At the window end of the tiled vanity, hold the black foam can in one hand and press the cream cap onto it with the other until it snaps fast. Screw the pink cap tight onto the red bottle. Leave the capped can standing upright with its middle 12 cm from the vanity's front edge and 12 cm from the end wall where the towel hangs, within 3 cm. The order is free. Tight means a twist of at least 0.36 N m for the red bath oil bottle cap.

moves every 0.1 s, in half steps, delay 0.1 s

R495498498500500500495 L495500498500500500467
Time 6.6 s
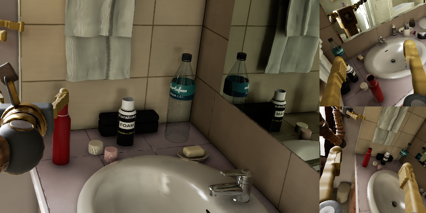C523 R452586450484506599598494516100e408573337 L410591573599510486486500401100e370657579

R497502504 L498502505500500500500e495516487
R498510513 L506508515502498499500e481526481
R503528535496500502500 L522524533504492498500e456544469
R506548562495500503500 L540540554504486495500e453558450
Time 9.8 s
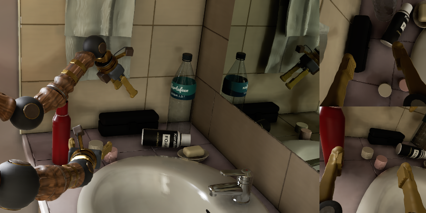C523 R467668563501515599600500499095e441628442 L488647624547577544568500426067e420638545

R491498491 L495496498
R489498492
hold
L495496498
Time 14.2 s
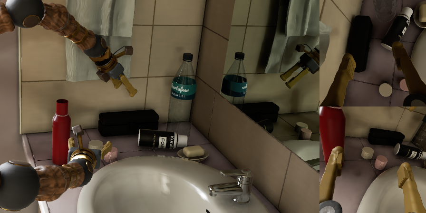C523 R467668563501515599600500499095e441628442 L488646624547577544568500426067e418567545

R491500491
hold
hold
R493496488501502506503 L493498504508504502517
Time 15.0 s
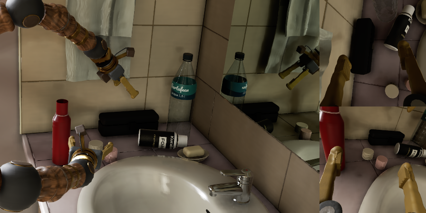C523 R468666561500513599600509498098e442627441 L489646625547574548561512421084e418567545

R525454444505504570500 L512500514560556532500
R527450440506504576500 L514512497543554520500
R528448438506502579500 L517528477519548506500
R526448439506502580500 L519542456493542490500
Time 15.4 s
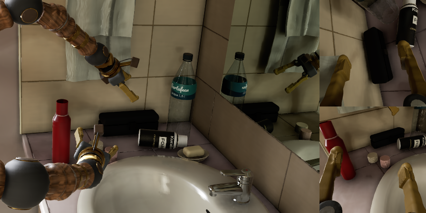C523 R473659553498509600589545498098e447621434 L493647626552567554531544416084e416566550

R527446440506500580500 L524548439471538479500
R529446439506500580500 L528552429458534472500
R529446439506498579500 L529552423455534470500
R529446439504498580500 L528552424455532467500
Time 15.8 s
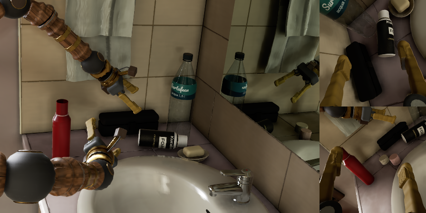C523 R479650544495504600561579500098e451613427 L499654616568566532516530406084e403569571

R530446441504496580500 L527544431457530466500
R530446441504496580500 L523526454467524463500
R530448441503496578500 L520500483477518460500
R527452445503496573500 L514466522492506459500
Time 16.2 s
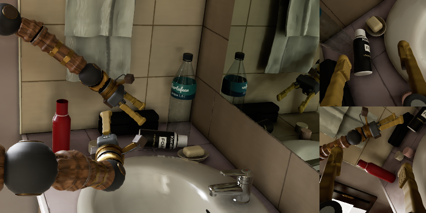C523 R484642535492499600522598502098e453605421 L505660606582556507503508400084e392586588

R523454449502494564500 L509436554505496459500
R515466460502496551500 L504420575514488463500
R510476472501496536500 L502418576519484467500
R503486485 L499434562515486474500
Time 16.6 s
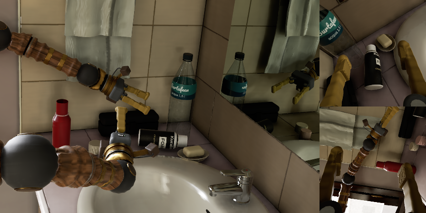C523 R488635527490495599488599503098e454600417 L507650615592537510506510401084e383601595

R500492491 L497454542510490481500
L496474522
hold
hold
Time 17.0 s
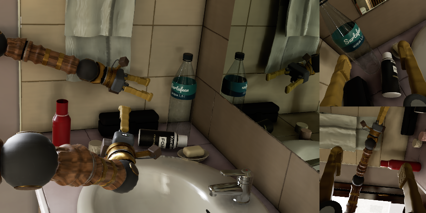C523 R489634526489495599482598503098e454598416 L508643622595528517513515402084e380608596

hold
hold
hold
hold
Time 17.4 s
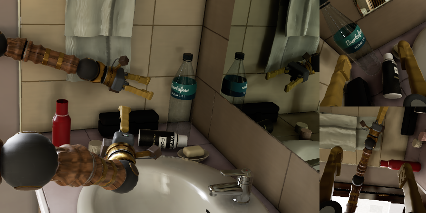C523 R489634526489495599482598503098e454599416 L508642623595527517513515402084e380608596

hold
hold
L495502496
hold
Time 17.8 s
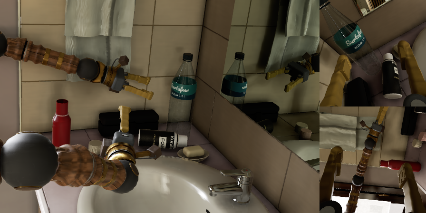C523 R489634526489495599482598503098e454599416 L508642623595527517513515402084e380608596

hold
hold
hold
R496502497 L494506497
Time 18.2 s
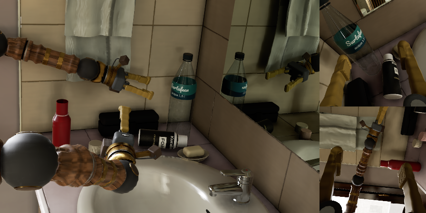C523 R489634526489495599482598503098e454599416 L508642623595527517513515402084e380608596

R496512497e496536527 L494516497e542516482
R495526498e496552527 L494530497e542530480
R494544497e497568524 L494548497e542550482
R494558497e498582526 L494562497e542564480
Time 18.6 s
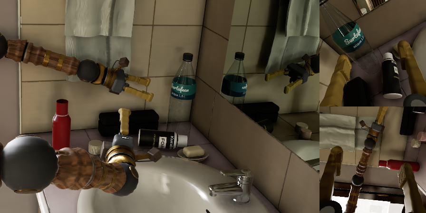C523 R489637526489495599482598503098e454602416 L508645623595527517513515402084e380611596

R495568496e496590527 L493574495e542574480
R496562497e496586527 L494568494e540568481
R496558497e496584527 L494566494e540564481
R495558498e495582525 L494562494e541564483
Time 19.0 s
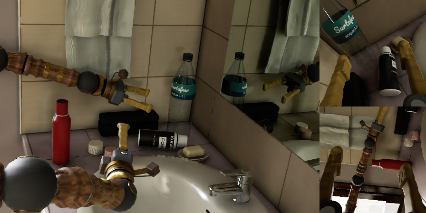C523 R489647526489495599482598503098e454610417 L508655623595527517513515402084e380620596

R494558497e497582524 L492562493e539562484
R495558498e497584524 L494564492e538564482
R496560497e497584524 L494566492e536564483
R496560497e497584524 L494566492e536564483
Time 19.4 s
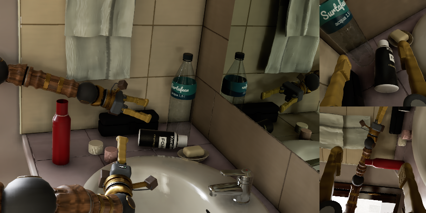C523 R489658526489495599482598503098e454622417 L508665623595527517513515402084e381632596

R495562496e497586524 L494568492e536564483
R495556498e496582522 L493562490e534560484
R494544497e497572520 L491552491e534552487
R495528498e499552519 L493534490e534532487
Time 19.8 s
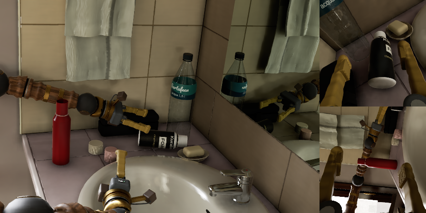C523 R489666526489495599482598503098e454630417 L509674623595527517513515402084e381640595

L491518491500498500500e532518488
R496504497 Le534504487
hold
hold
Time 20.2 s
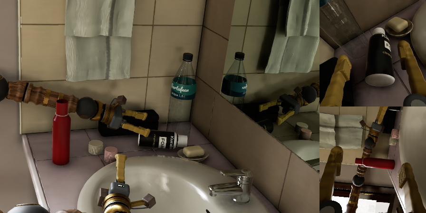C523 R489669526490495599482598503098e454633417 L508676623595527518514515402084e381644596

hold
hold
E475500
hold
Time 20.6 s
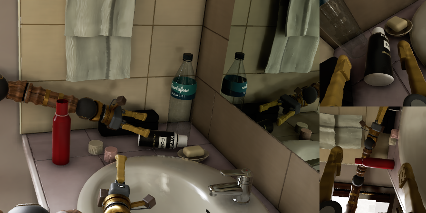C523 R489669526489495599482598503098e454634417 L508677623595527518514515402084e381644596

hold
hold
hold
hold
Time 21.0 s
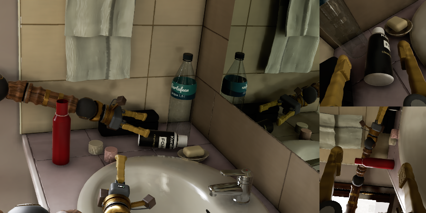C523 R489669526489495599482598503098e454634417 L508677623595527518514515402084e381644596

L496512493498502501500
L500522496497504502500
L506540498494506502500
L513550501492506503500
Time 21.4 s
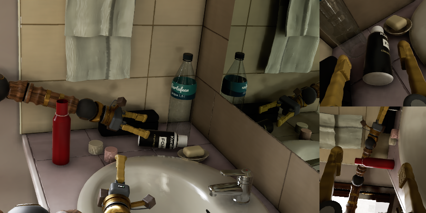C523 R489669526489495599482598503098e454634417 L509679623595528516512514402084e381643595

L515560505491508504500
L515558505491508504500
L509544503493508504500
L504532500495506503500
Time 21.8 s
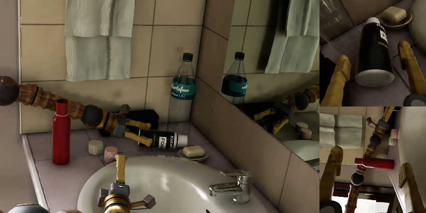C523 R489669526490495599482598503098e454634417 L513688625595530510507509401084e393644590

hold
L491510494498500501467
hold
L487504494
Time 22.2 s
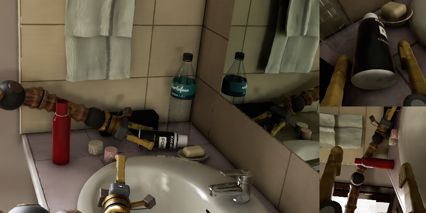C523 R489669526490495599482598503098e454634417 L514690625595531508505508400080e396645587

hold
hold
hold
L488502493
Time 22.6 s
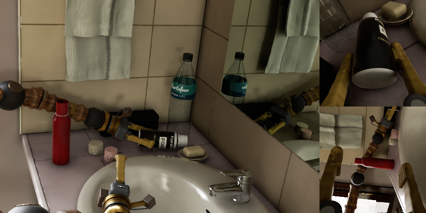C523 R489669526489495599482598503098e454634417 L514691625595531508506508400060e396645587

L487494494
L484484494
L480468494
L477454494
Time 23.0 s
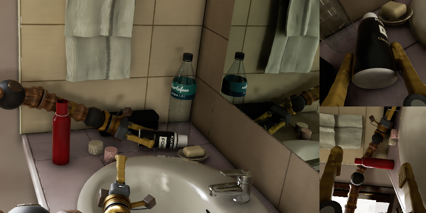C523 R489669526489495599482598503098e454634417 L514689625595531508506508400060e395643588

L478456495
L481466493
L485480495
hold
